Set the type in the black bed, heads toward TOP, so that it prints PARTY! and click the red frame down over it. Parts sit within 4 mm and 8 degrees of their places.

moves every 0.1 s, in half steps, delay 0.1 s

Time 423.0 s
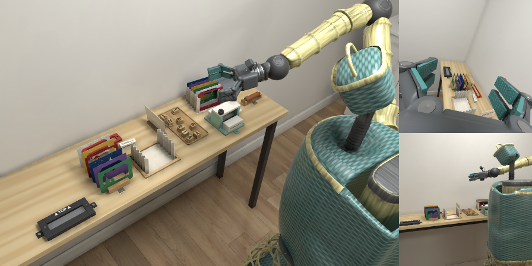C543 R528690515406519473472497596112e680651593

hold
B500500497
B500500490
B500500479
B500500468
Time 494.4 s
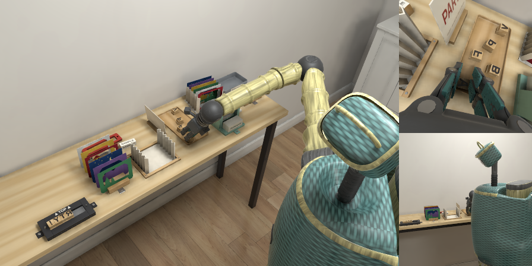C543 R509782554464585537572500570025e633718591

R493412490
R480402480501492498500
R466404467501486498500
R452416452500482500500
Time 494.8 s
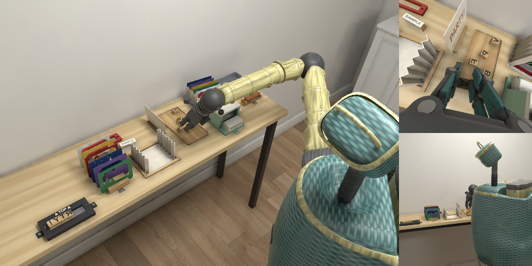C543 R507766552463586536569500572025e633712591

R441430441500476500500
R433446430500472500500
R426462425498468499500
R424478422497466501500
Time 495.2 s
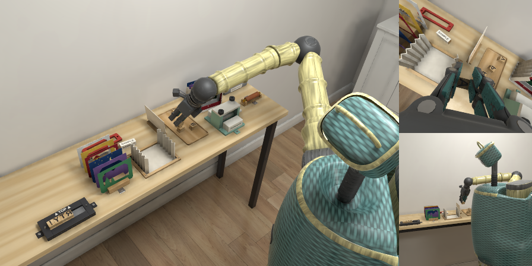C543 R495750540458586530556499583025e620691586

R424488422499466502500e425448473
R422494421499466502500e420458473
R420498420499466502500
R421500418497466501500
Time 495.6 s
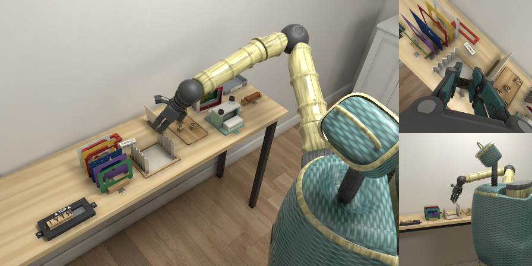C543 R478746523452586519534499594025e603677579

R423502419497466501500
R422502421499466502500
R422502421499466502500
R423500419499466502500
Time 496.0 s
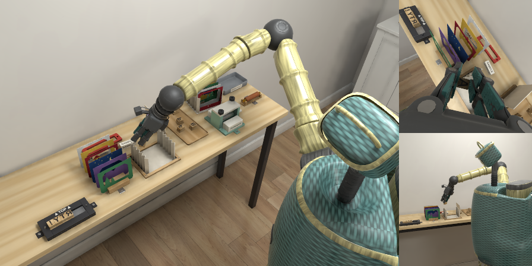C543 R461746505449586506510499599025e585670571

R422502421499466502500
R422502421499466502500
R422502421497466501500e416516462
R424502422498466499500e417524465
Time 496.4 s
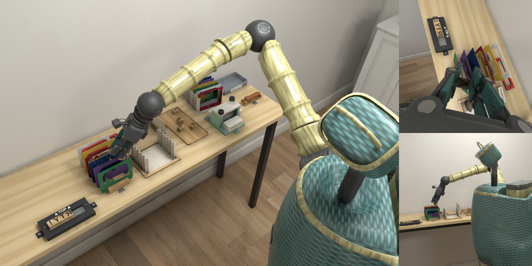C543 R444746487449586493485499599025e566668562

R423504423499466502500
R423510423499468502500
R425520424499468502500
R428534426499468502500
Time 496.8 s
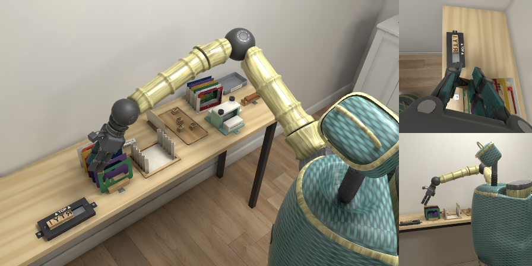C543 R427747470453586480461500592025e548673552

R432548432499470502500
R440568442499476502500
R453582454499480502500
R470588473499488502500
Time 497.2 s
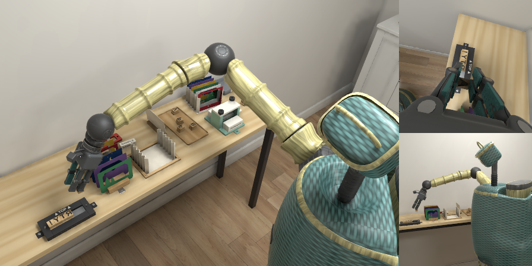C543 R413757455459586470442500581025e530683542

R483582488499494502500
R495560498
R499538502
R501516503
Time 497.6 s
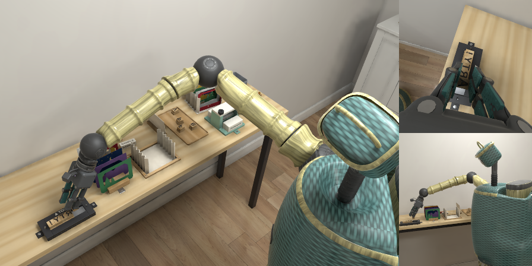C543 R408773450460586467437500577025e523693539

hold
hold
R500500500
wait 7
R500502500
R500506500
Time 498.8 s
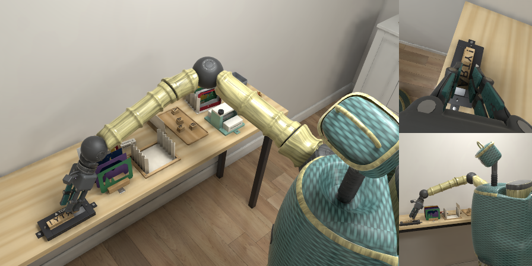C543 R408775450460586467437500578025e523694539

R500508500499498502500
R499510497
R500510500
R500510500
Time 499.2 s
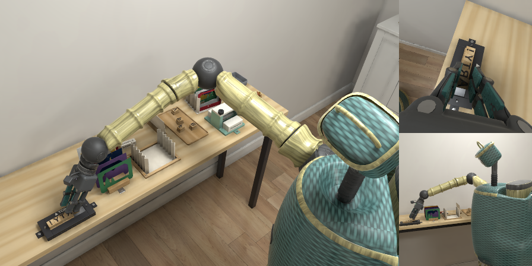C543 R408777450460585467436500577025e523695540

R500510500
R500508500
R500506500
R501506498
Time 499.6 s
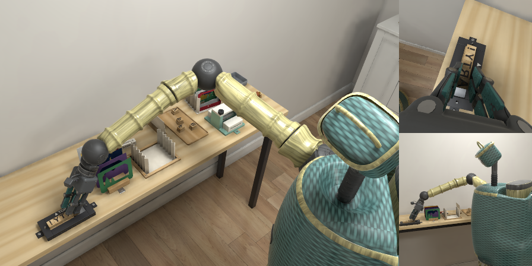C543 R408779451460585467436500577025e523696540

R501508498
R499508497
R499508497
R499508497
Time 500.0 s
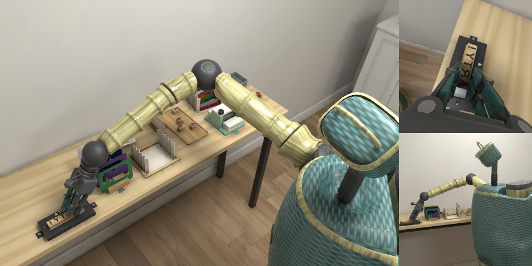C543 R408781450460585467436500577025e522697540

R499508497
hold
hold
R500500500
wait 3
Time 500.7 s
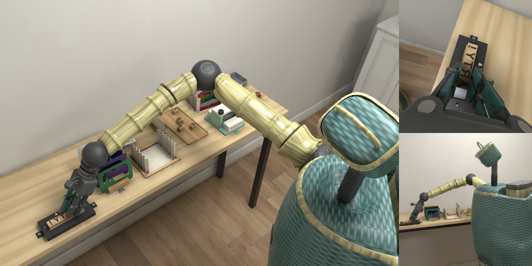C543 R408782450460585467436500577025e522697539

R499500497500500500512
hold
hold
R500500500
R500498500
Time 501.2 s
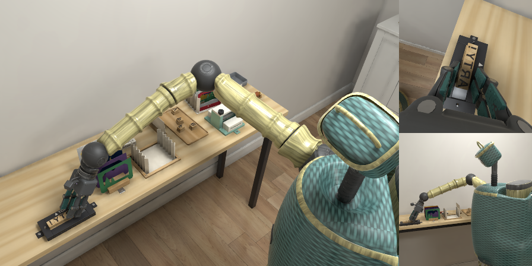C543 R408782450460585467436500577037e522698539

R500486500
R502470501
R505444504
R507420510500504500500
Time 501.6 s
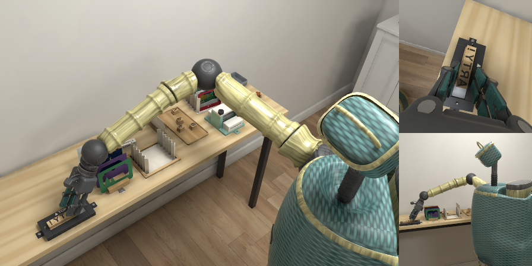C543 R408778450460585467436500577037e522696540

R514408522500510500500
R526410536501514498500
R535422553501520498500
R542438567501524498500
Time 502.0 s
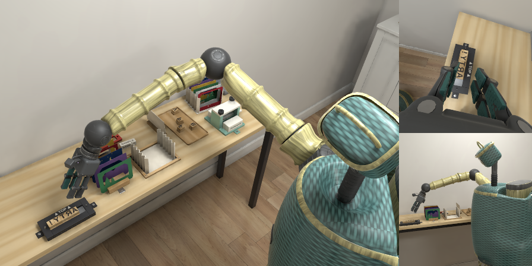C543 R412758456457585470443500582037e529686543

R549454577501528498500
R552466583501532498500
R555480586502534496500
R557490587502534496500
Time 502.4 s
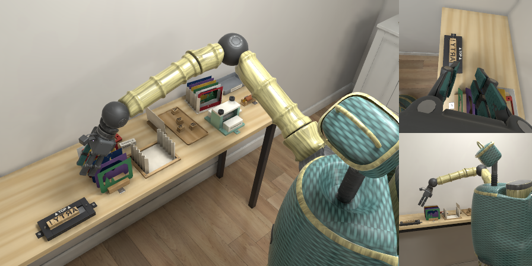C543 R423749474452586481462500593037e544676552

R557496587501534498500
R557500587501534498500
R557500587502534496500
R557500587502534496500
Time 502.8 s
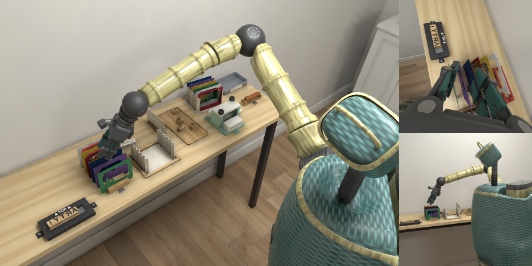C543 R436748493450586493487501599037e560671560

R556500589502534496500
R558500590502534496500
R558500590502534496500
R557500587501534498500
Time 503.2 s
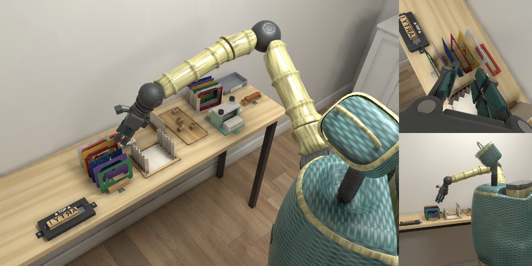C543 R450748515452587507516500599037e578670569

R559500588501534498500
R558502590502534496500
R558502590502536496500
R557500587500536496500
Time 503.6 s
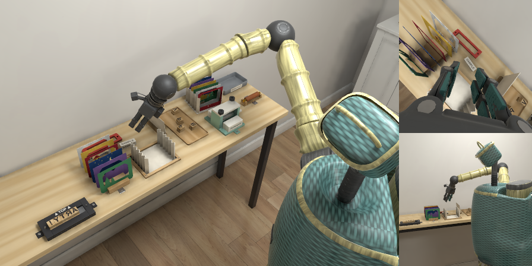C543 R461748532455588517537500593037e590672574

R559498588499534497500e560530527
R560500591501534498500e560534527
R560502591501534498500e558532522
R559502588499534497500e555532518
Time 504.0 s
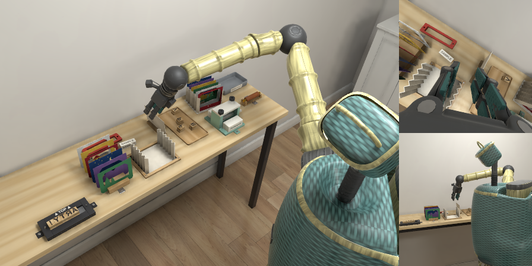C543 R474748551462588527559501580037e604679580

R558508585499534497500e553538519
R557518587502534496500e548542520
R556534585502534496500
R552546579501532498500
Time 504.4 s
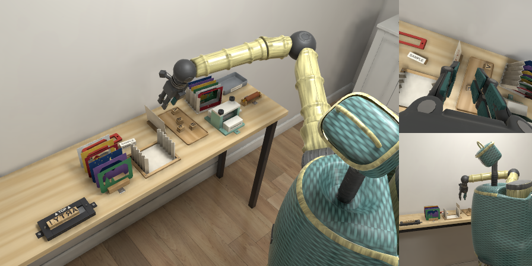C543 R486752570471589535578501563037e616687585

R545562566501526498500
R535578553501520498500
R522582534501514498500
R514578517
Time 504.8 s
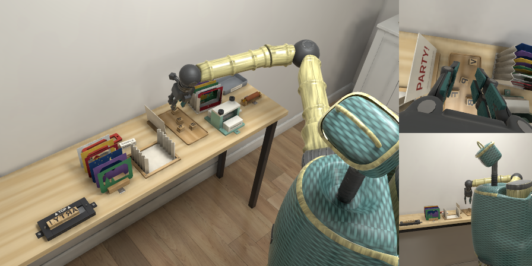C543 R495766584479590539588500548037e623698588

R506554507500502500500
R502534501
R500514500
R501504498
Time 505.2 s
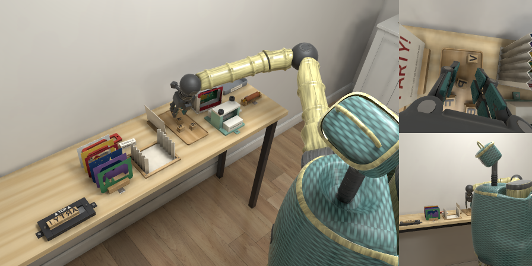C543 R496777585480590539588500547037e623702589

hold
hold
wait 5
R502504495500502500500
R506510492500504500500
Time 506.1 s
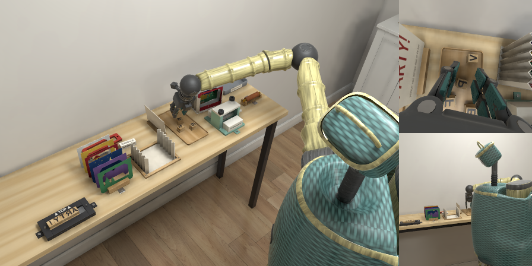C543 R496778585479590539589500546037e623703589

R505520494
R503528497
R501524498
R498514499
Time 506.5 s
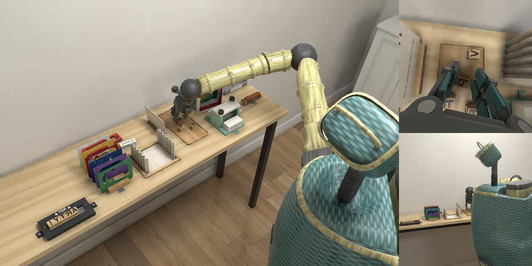C543 R497783584480590539589500545037e623703590

hold
R501500498
R501500498500500500485
hold
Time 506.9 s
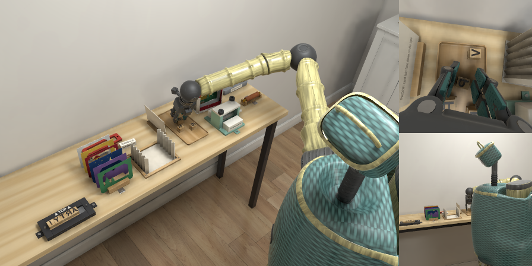C543 R497784584480590539589500545036e622704590

hold
hold
R500496500
R500484500500500500495
R501466498
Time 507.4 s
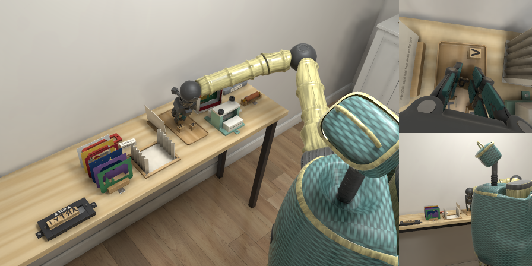C543 R497784584480590539589500545025e622703590

R498438495
R494414489500504500500
R485402476501508498500
R477404463501510498500
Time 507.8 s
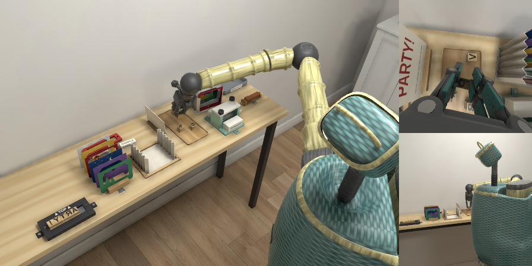C543 R497772584480590539590501544025e623701589

R465414447501516498500
R458428433500520500500
R449446420502524501500
R446462416500526500500
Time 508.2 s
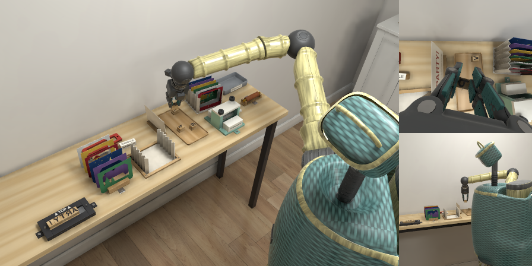C543 R490753573485590541594500534025e612683583

R443474413500526500500e400436450
R442484410499526502500
R442494410499526502500
R443496408500526500500
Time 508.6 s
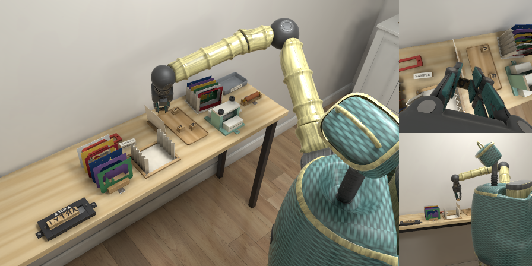C543 R478747554494590544599500514025e590668572

R443498408500528500500
R443500408499528502500
R442502410499526502500
R442500410500526500500
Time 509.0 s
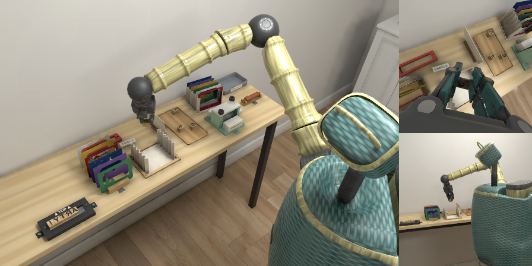C543 R465747534503590544600500493025e567660557

R443500408500528500500e409496430
R443500408499528502500
R442500410499526502500
R443500408500526500500
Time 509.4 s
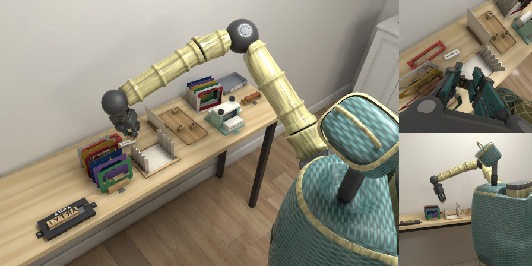C543 R452747514513590543596500472025e547658541

R443500408500526500500
R442500410499528502500
R442502410499528502500
R443504408500526500500
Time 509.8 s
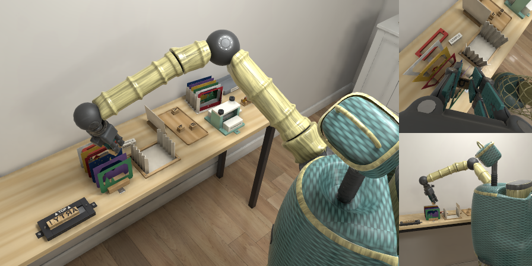C543 R440747494521590539588500453025e530660522

R443510408500526500500
R444518411500526500500e442524401
R447532414499526502500e443530402
R450544420501524503500
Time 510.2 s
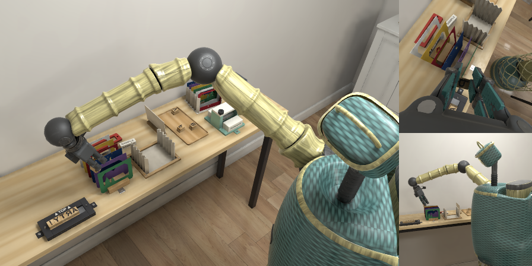C543 R427749474529590533577499436025e516666502

R458568433501520503500
R467584448499516502500
R479586469500510500500
R490578482
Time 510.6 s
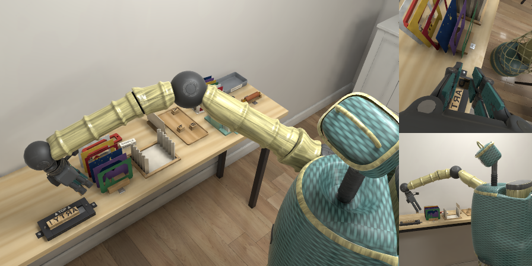C543 R417762459534590529565500424025e505678487

R496556494499502502500
R499534497
R500514500
hold
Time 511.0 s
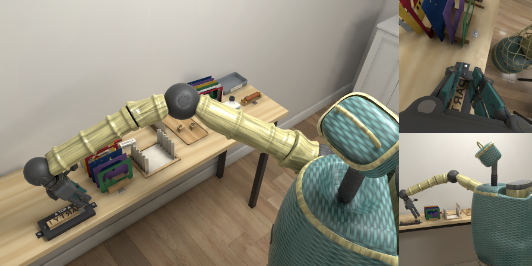C543 R416775457534590528563500423025e501686484

hold
R502500501
hold
hold
